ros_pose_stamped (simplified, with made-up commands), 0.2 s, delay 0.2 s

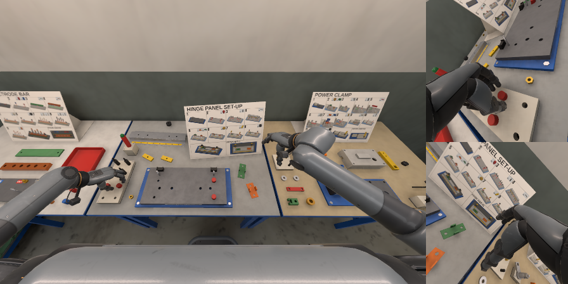R 481 -265 190, 0 -1 -100, 97 26 0, 96, tips 17 -13 122, 29 106 123, 6 107 125, -18 107 121. L 387 465 51, 0 0 -100, -76 65 0, 36, tips 17 -20 124, 26 -73 124, 6 -73 124, -13 -40 66. Base. Head 0 52. Camera 125 0 715, 61 0 -79, 0 -100 0
right_pose: {position: {x: 0.4805, y: -0.2645, z: 0.1903}, orientation: {x: 0.609, y: 0.793, z: -0.003, w: 0.001}}
right_gripper: {position: 0.0960}
right_thumb: {thumb_x: 0.0169, thumb_y: -0.0127, thumb_z: 0.1219}
right_index: {index_x: 0.0291, index_y: 0.1060, index_z: 0.1235}
right_middle: {middle_x: 0.0056, middle_y: 0.1070, middle_z: 0.1246}
right_ring: {ring_x: -0.0180, ring_y: 0.1069, ring_z: 0.1210}
left_pose: {position: {x: 0.3866, y: 0.4646, z: 0.0511}, orientation: {x: -0.419, y: 0.908, z: 0.000, w: 0.000}}
left_gripper: {position: 0.0361}
left_thumb: {thumb_x: 0.0170, thumb_y: -0.0201, thumb_z: 0.1240}
left_index: {index_x: 0.0259, index_y: -0.0727, index_z: 0.1243}
left_middle: {middle_x: 0.0056, middle_y: -0.0727, middle_z: 0.1244}
left_ring: {ring_x: -0.0131, ring_y: -0.0402, ring_z: 0.0664}
base: {forward: 0.0000, left: 0.0000, turn_left: 0.000}
head: {pan: 0.000, tilt: 0.909}

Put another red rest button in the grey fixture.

right_pose: {position: {x: 0.4807, y: -0.2642, z: 0.1902}, orientation: {x: 0.608, y: 0.794, z: -0.004, w: 0.001}}
right_thumb: {thumb_x: 0.0168, thumb_y: -0.0126, thumb_z: 0.1220}
right_index: {index_x: 0.0291, index_y: 0.1059, index_z: 0.1235}
right_middle: {middle_x: 0.0056, middle_y: 0.1069, middle_z: 0.1246}
right_ring: {ring_x: -0.0180, ring_y: 0.1068, ring_z: 0.1211}
left_pose: {position: {x: 0.3868, y: 0.4644, z: 0.0400}, orientation: {x: -0.419, y: 0.908, z: 0.000, w: 0.000}}
left_gripper: {position: 0.0242}
left_thumb: {thumb_x: 0.0170, thumb_y: -0.0271, thumb_z: 0.1230}
left_index: {index_x: 0.0259, index_y: -0.0687, index_z: 0.1243}
left_middle: {middle_x: 0.0056, middle_y: -0.0665, middle_z: 0.1245}
left_ring: {ring_x: -0.0132, ring_y: -0.0402, ring_z: 0.0666}
base: {forward: 0.0001, left: 0.0000, turn_left: 0.000}
